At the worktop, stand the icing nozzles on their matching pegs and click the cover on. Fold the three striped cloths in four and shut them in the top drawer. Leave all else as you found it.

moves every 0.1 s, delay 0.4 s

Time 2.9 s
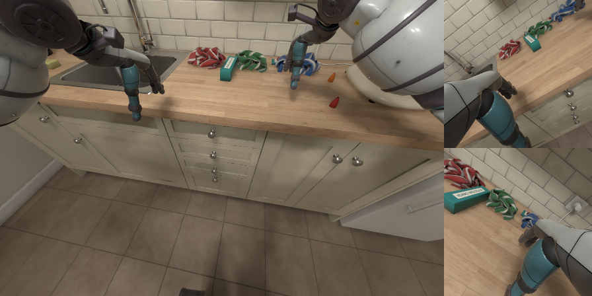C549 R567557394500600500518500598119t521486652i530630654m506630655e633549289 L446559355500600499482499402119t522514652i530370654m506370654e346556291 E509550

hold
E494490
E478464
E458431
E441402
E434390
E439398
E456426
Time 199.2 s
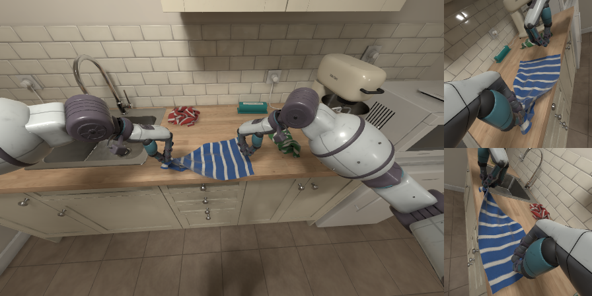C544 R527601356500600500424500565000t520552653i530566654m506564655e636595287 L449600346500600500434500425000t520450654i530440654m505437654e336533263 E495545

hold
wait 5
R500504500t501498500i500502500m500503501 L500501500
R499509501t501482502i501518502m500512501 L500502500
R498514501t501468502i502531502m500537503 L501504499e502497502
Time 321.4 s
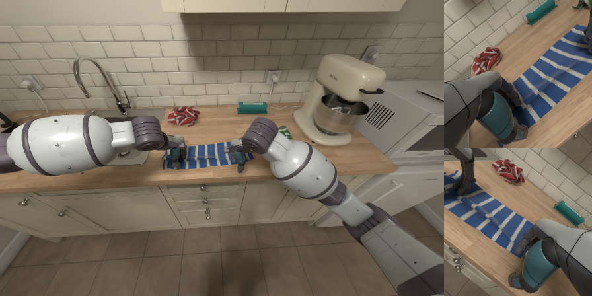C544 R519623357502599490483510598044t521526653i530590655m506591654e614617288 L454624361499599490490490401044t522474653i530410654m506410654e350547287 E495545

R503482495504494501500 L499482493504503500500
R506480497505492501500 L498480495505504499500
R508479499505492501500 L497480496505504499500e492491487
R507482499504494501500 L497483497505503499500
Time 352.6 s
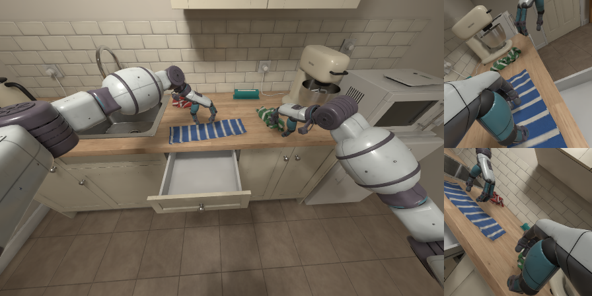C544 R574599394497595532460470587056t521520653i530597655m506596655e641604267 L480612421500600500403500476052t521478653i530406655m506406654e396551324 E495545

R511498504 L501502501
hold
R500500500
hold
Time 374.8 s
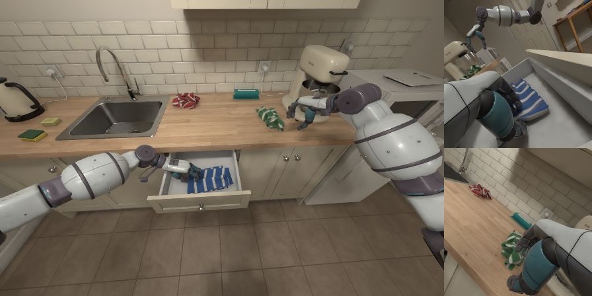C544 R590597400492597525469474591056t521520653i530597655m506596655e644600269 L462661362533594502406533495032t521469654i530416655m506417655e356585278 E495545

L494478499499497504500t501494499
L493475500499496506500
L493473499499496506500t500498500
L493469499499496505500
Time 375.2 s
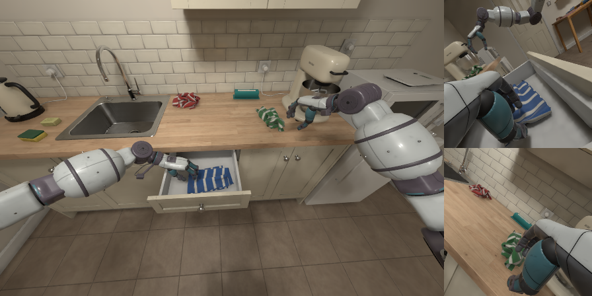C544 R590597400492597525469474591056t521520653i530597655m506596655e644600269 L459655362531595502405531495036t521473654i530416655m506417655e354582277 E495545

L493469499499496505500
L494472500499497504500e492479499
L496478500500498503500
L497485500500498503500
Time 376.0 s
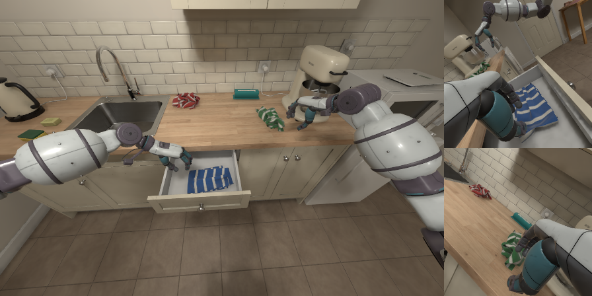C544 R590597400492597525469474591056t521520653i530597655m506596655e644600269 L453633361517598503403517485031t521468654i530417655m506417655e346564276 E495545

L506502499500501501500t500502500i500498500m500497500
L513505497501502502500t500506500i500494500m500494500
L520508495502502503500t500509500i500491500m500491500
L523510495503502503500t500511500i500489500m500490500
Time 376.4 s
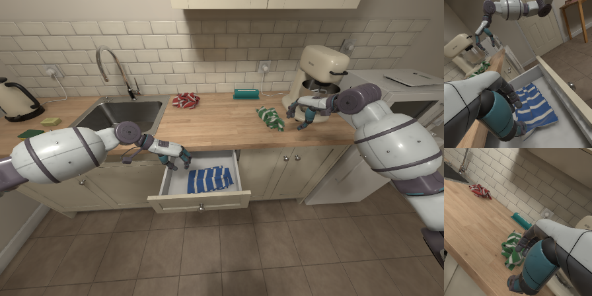C544 R590597400492597525469474591056t521520653i530597655m506596655e644600269 L453633361517599503403517484031t521468654i530417655m506417655e346564276 E495545

L524512495504503504500t500511500i500489500m500489500
L523513494504503504500t500511500i500489500m500489500e509501514
L521512495504503504500t500509500i500491500m500491500
L521512495503503504500i500495500
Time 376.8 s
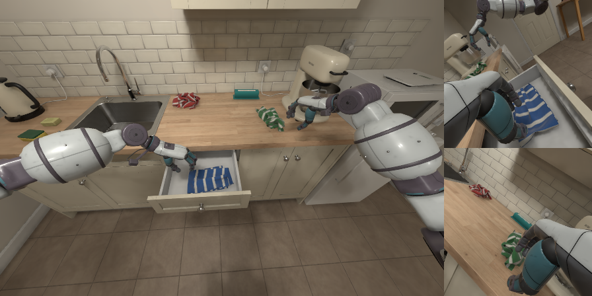C544 R590597400492597525469474591056t521520653i530597655m506596655e644600269 L460636360513599505402514488047t521476654i530408655m506408655e349565279 E495545

L520514494503502503500
L519515495503501502500
L518516495504500502500
L518516495504500502500
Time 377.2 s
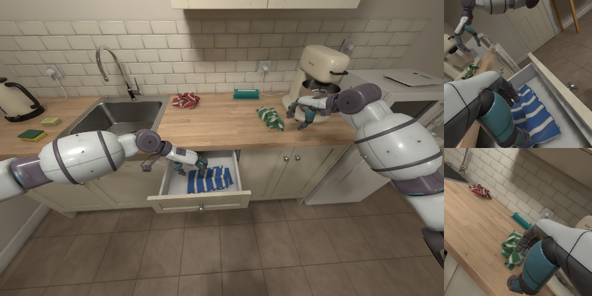C544 R590597400492597525469474591056t521520653i530597655m506596655e644600269 L469641357507599510401508493070t521487654i530396655m506397655e353566285 E495545

L517516495504501502500
L515516496503501502500e509506508
L512516496503501502500e508505506
L509514498503500502500e506506504
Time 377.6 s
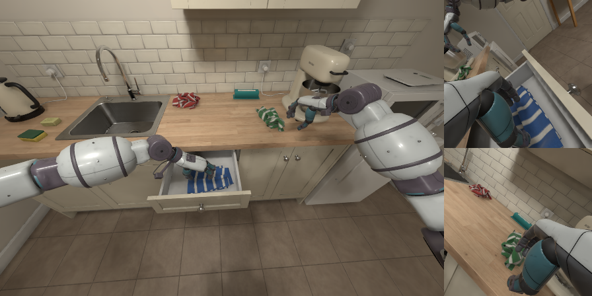C544 R590597400492597525469474591056t521520653i530597655m506596655e644600269 L477648355504599515400505494071t521488654i530396655m506396655e357570288 E495545

L505513498503500501500e504507502
L503512499
L501510500
L500509500
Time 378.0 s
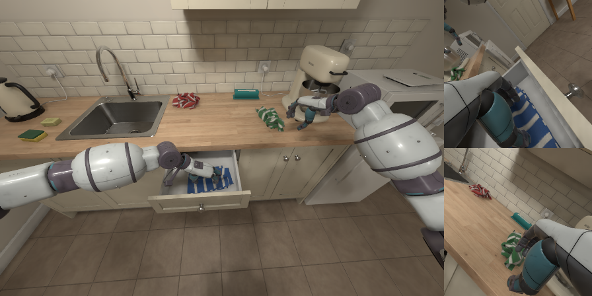C544 R590597401492597525469474591056t521520653i530597655m506596655e644600269 L482655354501598519400502495071t521488654i530396655m506396655e360573291 E495545

L500509500
L501509500
L501509500
L500508500
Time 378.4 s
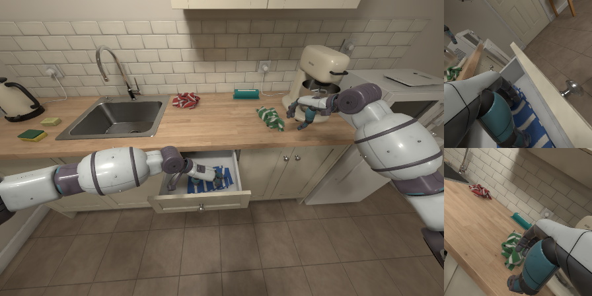C544 R590597400492597525469474591056t521520653i530597655m506596655e644600269 L483659354501598520400502495071t521488654i530396655m506396655e361575291 E495545

L500506500
L500505500
L499505500
L499505501i500499500
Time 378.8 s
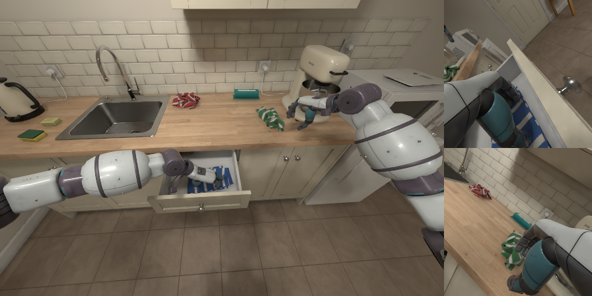C544 R590597400492597525469474591056t521520653i530597655m506596655e644600269 L483663354501598520400502495071t521488654i530396655m506396655e362577291 E495545

hold
Lt501500499
hold
hold
L499504504t501500500
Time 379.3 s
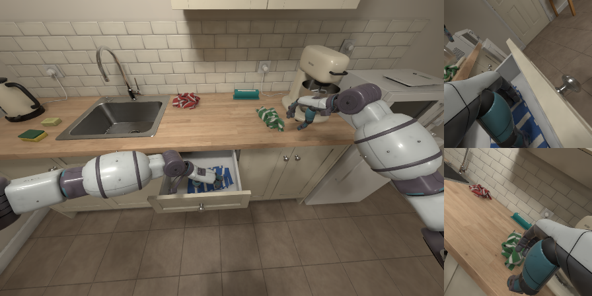C544 R590597400492597525469474591056t521520653i530597655m506596655e644600269 L483663354502598520400503495072t521488654i530396654m506396655e362577291 E495545

L499503509
L499503514
L499503518
L498503520t500500501
L498503520e508497509
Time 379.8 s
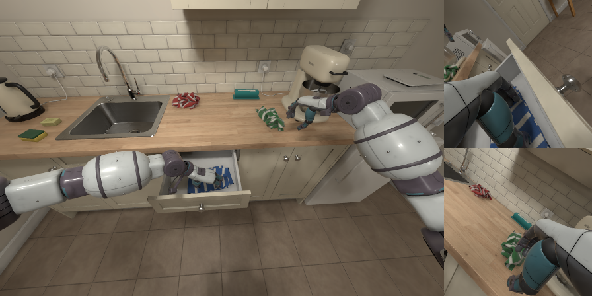C544 R590597400492597525469474591056t521520653i530597655m506596655e644600269 L483663355502598520400503495072t522488653i530396654m506396655e363577292 E495545

L498503519t499500501
L498503519
L499503519t499500500i501500501
L498503520
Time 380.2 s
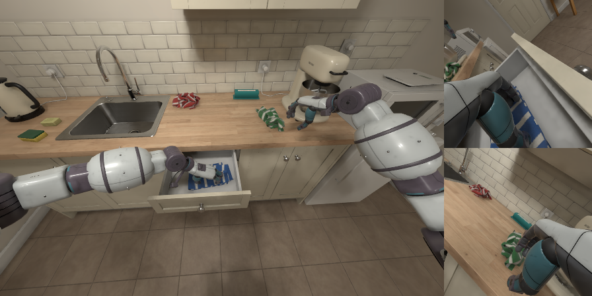C544 R590597400492597525469474591056t521520653i530597655m506596655e644600269 L483663362502598520400503495072t522488653i530395654m506396655e365577295 E495545

L498503520
L498504519
L498504519
L498504519i499501499
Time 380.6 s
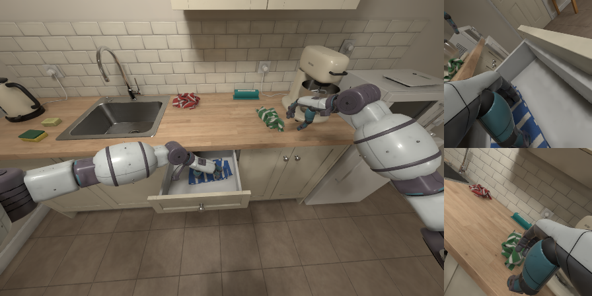C544 R590597401492597525469474591056t521520653i530597655m506596655e644600269 L483663369502598520400503495072t522488654i530395655m506396655e368577297 E495545

L498504518
L499504516t499501499e508498509
L499503513e506498507
L499503510
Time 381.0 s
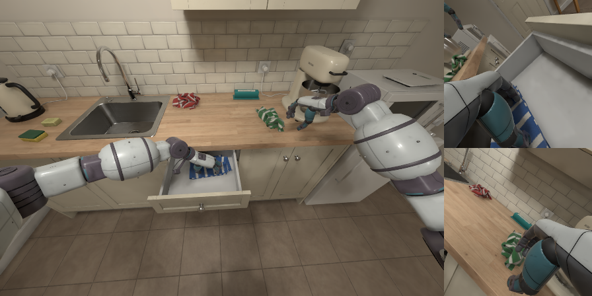C544 R590597401492597525469474591056t521520653i530597655m506596655e644600269 L482663378502598520400503495072t521488654i531395655m506396655e372578301 E495545

L499503506
hold
hold
Lt500500501
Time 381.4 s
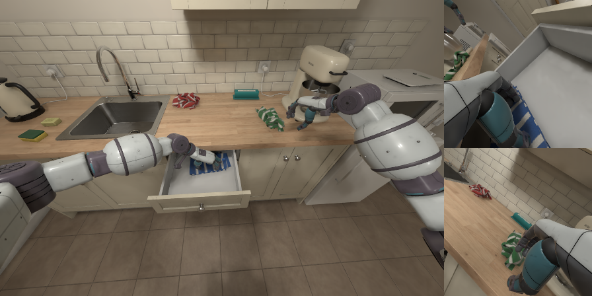C544 R590597400492597525469474591056t521520653i530597655m506596655e644600269 L482663383502598520400503495073t521489653i530396654m506396655e375578303 E495545

Rt500499501m500501500 Li500501501
Rt500496501i500504500m500504500 L500500500t501499501
Rt501496500 L500497499
L500491498
L500485497
L501481496i500499500
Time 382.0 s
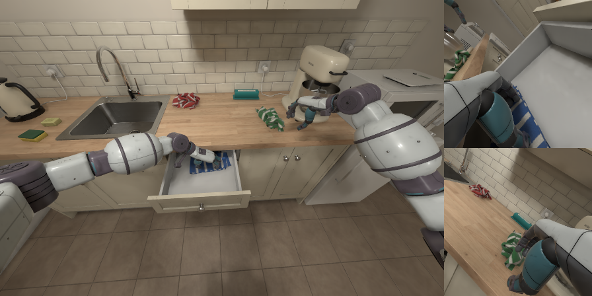C544 R590597401492597525469474591057t521519653i530597655m506597655e644600269 L482663384502598520400503495072t521489653i530396655m506396655e375578303 E495545

R500501501 L500479495499498500500
R499502505501501500500 L496475493499495500500e489484497
R499504511502502501500 L491471492498492499500e484481493
R499506517503502501500 L486467490498491498500e480480488
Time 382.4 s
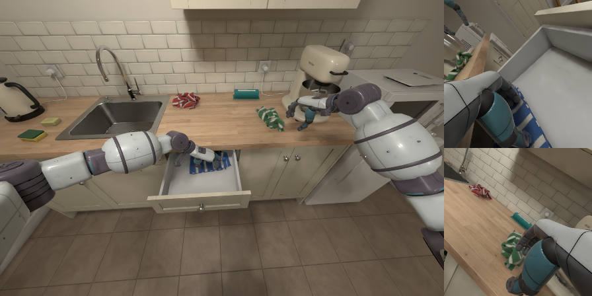C544 R590597400492597525469474591064t522516653i530600655m506600655e644600269 L482659383501598521400503495071t522488654i530397655m506396655e373575303 E495545

R499507522503502501500 L481464489498491499500
R498507524503502501500 L477462489498491499500
R498510524503502500500 L474463489498491498500
R498510522503502500500 L473465491497491498500
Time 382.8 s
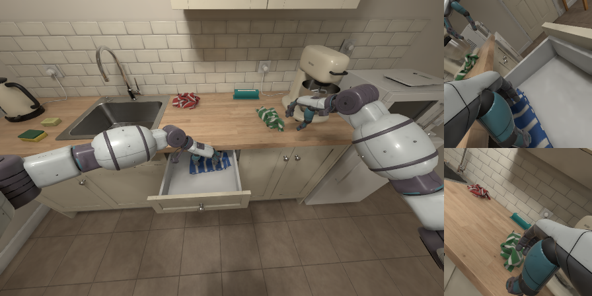C544 R590598404491596526471472591064t522516653i530600655m506600655e641602271 L479648380500598519401503487072t522488654i530396655m506396655e366568300 E495545

R499508519503502501500 L472467494497490498500e479480480
R500508515503502501500 L470468498498488498500
R501509511504501501500 L468470500498487497500
R501508509504501500500 L465471503498486496500
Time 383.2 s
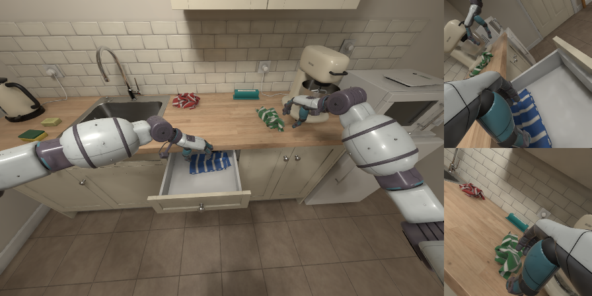C544 R589601413491595530473469591064t522516653i530600655m506600655e637604275 L471634376500599517403504475072t522488654i530396655m506396655e358562293 E495545

R502508508503502500500 L461472506498486495500
R501508508503502501500 L458472509498486495500
R502509508503502501500 L457474511498486496500e486486478
R503508507503502501500 L457476512498486496500e488486480
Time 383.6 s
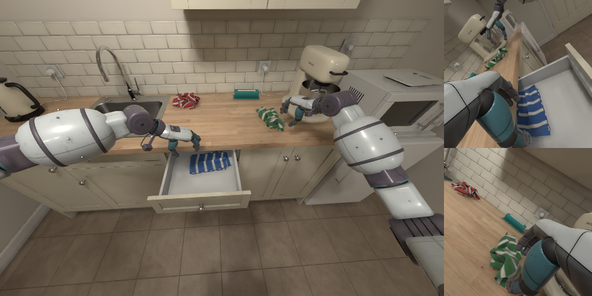C544 R589604420490593534475464590064t522516653i530600655m506600655e633607278 L458620375501599514409507459072t522488654i530396655m506396655e349555284 E495545

R503508506503502500500 L457479512498486496500e489489480
R502508506503501500500 L458482512499486496500
R501508506503501501500 L459486513499486497500
R501507506502501501500 L461488514500486498500
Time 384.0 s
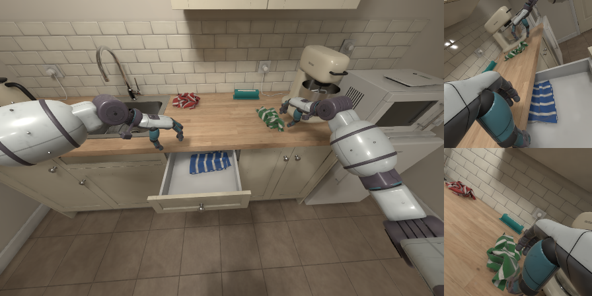C544 R591608424490592539478460589064t522516653i530600655m506600655e631610277 L439607379505599512422511439072t522488654i530396655m506396655e341548271 E495545

R501507505502501500500 L463489514501486499500
R501507505 L463491516502486500500
R501507504501501500500 L464492517502486500500e497494494
R500506504 L467494517502487500500
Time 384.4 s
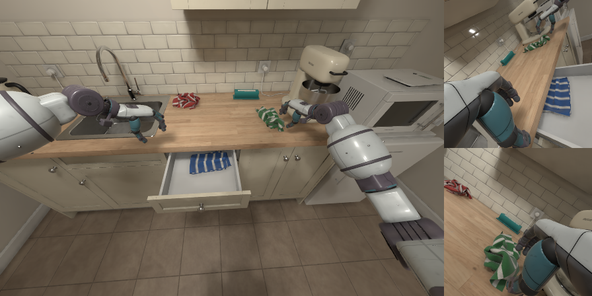C544 R591611426490590543480456588064t522516653i530600655m506600655e629612277 L422599385508599511437514424072t522488654i530396655m506396655e337546265 E495545

R500506503501501500500 L471496515501489500500
R500504502 L478498512501491500500
R500503501501500501500 L484499509501493500500
L492500505
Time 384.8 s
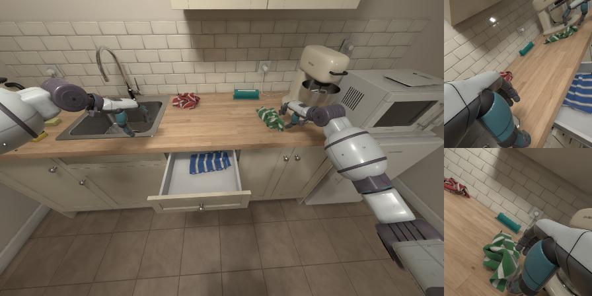C544 R592614428490589544481455587064t522516653i530600655m506600655e628613277 L406595392507599514454516413072t522488654i530396655m506396655e336544262 E495545

L498500502
R500500500
L500500500
hold
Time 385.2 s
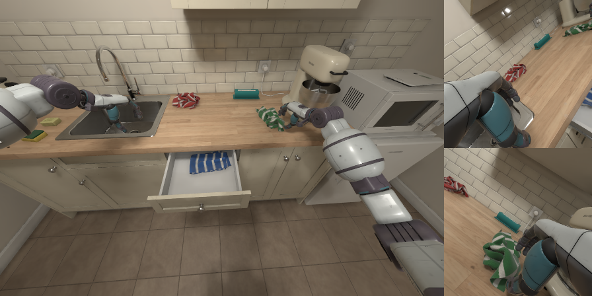C544 R592615429490589545482454587064t522516653i530600655m506600655e627614276 L398595397506599516465517408072t522488654i530396655m506396655e336544261 E495545

hold
R499503502
R498505505
R496508507501501499500
R496508507
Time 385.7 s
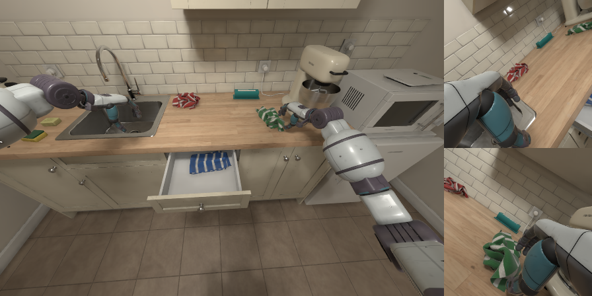C544 R592615429490588546482453587064t522516653i530600655m506600655e627614276 L397595397506599516465517408072t522488654i530396655m506396655e336544262 E495545

R496509505
R498506504
R498506503
R499505503
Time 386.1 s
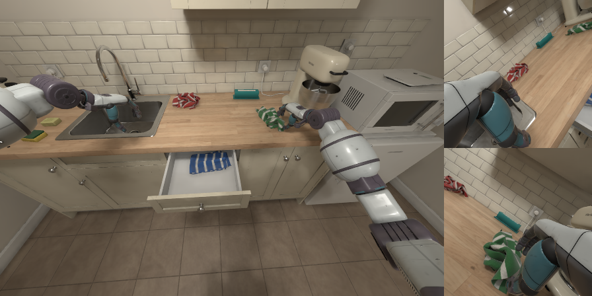C544 R590618431491588546482453586064t522516653i530600655m506600655e625616278 L397595397505599516465517408072t522488654i530396655m506396655e336544261 E495545

R499505502
R499506501
hold
Rt500498501
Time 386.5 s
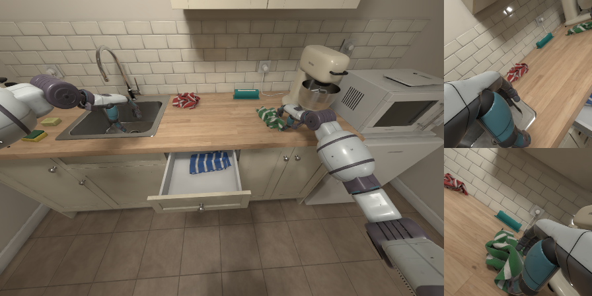C544 R590620433491588546482453586063t522516653i530600655m506600655e624616279 L397594397505599516465517408072t522488654i530396655m506396655e336544262 E495545

hold
Rt500497501
hold
R500506499t500496500
R501506494
R503505489t500494500
R504504485
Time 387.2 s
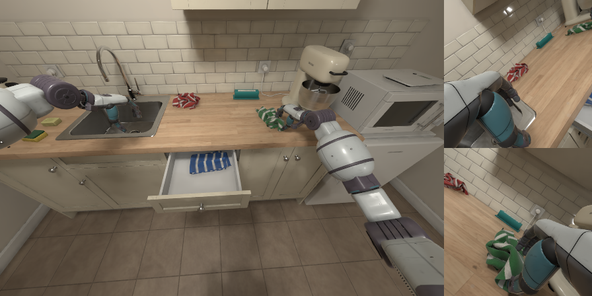C544 R590620433491589546482454587062t521518654i530600655m506600655e624616279 L398595397506599516465517408072t522488654i530396655m506396655e336544262 E495545

R504504483t500490501
R505504483t500489501
R505504484t500488500
R504505484t500489500
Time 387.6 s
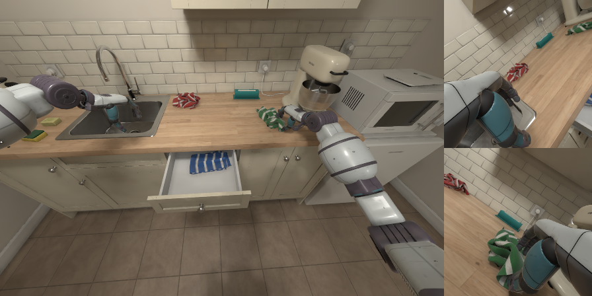C544 R591620429491588546482453586059t521521653i530600655m506600655e626617275 L398595397506599516465517408072t522488654i530396655m506396655e336544262 E495545

R504505484t500488500
R504505485t500488500
R503505488t500487500
R502506491
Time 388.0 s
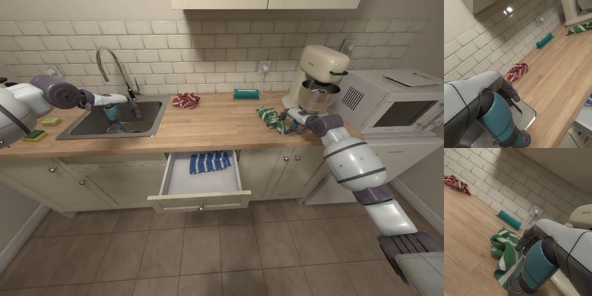C544 R592620422491588547482453586061t521519653i530600655m506600655e629617269 L398595397506599516465517408072t522488654i530396655m506396655e336544262 E495545

Rt500487500
R501506499t500486500
hold
hold
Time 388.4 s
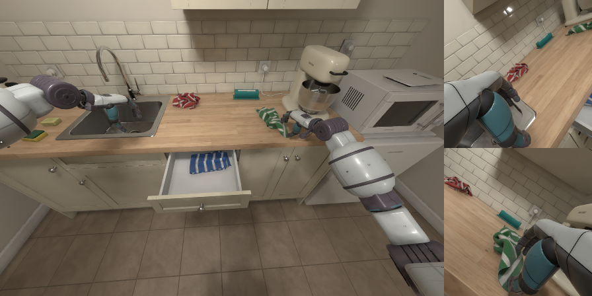C544 R593620417491588547482453586062t522518653i530600655m506600655e631617264 L398594397506599516465517408072t522488654i530396655m506396655e336544262 E495545

R499506499498497499500t499494500i500498500m500498500
R498506499497493499500t499502500i500495500m500495500
R498506500496489498500t500503500m500495500
R497505500495487498500t500499500i500499500m500499500
R496504501494486498500t501510499i500493499m500496499
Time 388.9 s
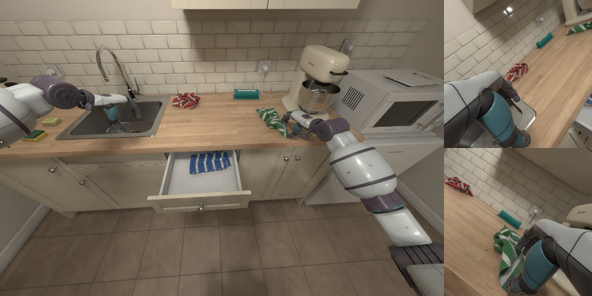C544 R593620417491588546482453586062t522518653i530600655m506600655e632617264 L398595397506599516465517408072t522488654i530396655m506396655e336544262 E495545

R496503501494486498500t501521496i500486497m500492498
R496503501495486498500t502526495i500482497m500490498
R496501500495486498500t501517497i500488498m500492499
R497500499494485498500t499485503i500508502m500503501
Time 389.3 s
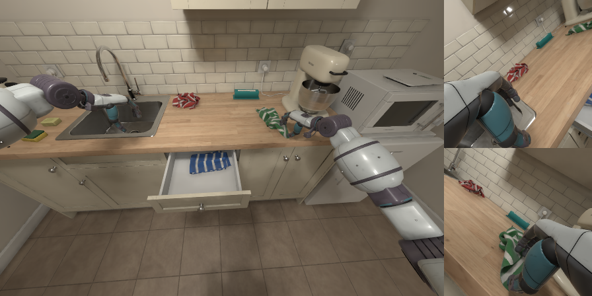C544 R592621416487592538467460585054t521522653i530596655m506596655e638608269 L397594397505599516465517408072t522488654i530396655m506396655e336544262 E495545

R498500499494486498500t499477505i500515503m500508502
R498501500494489497500t499479503
hold
R499501500i500501500m500501500
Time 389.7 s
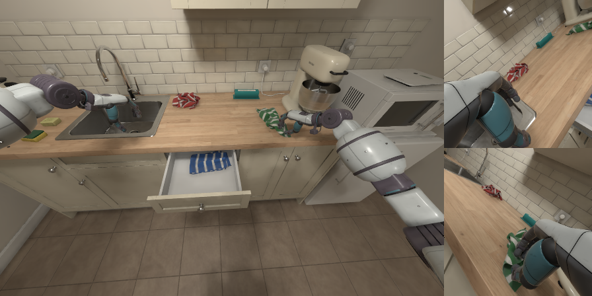C544 R590622416484594529451467581018t523545649i530580652m506587653e639603273 L398594397505599516465517408072t522488654i530396655m506396655e336544261 E495545

hold
hold
R500500500t500498501
Rt500499501i500499500m500499500
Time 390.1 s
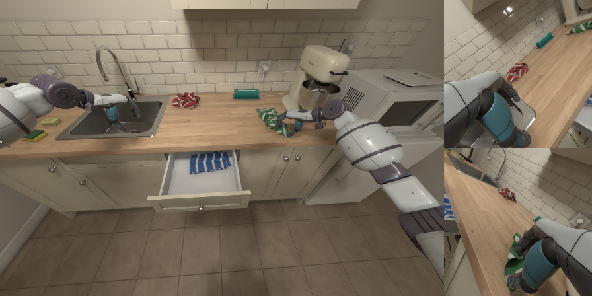C544 R589623415484597520438475574050t522523653i530594655m506594655e637600280 L398594397505599516465517408072t522488654i530396655m506396655e336544261 E495545

Rt500504501i500495500m500495500
Rt500505500i500494500
Rt500506500i500494500m500495500
Rt500505500i500494500m500495500
Rt500505500i500494500m500495500
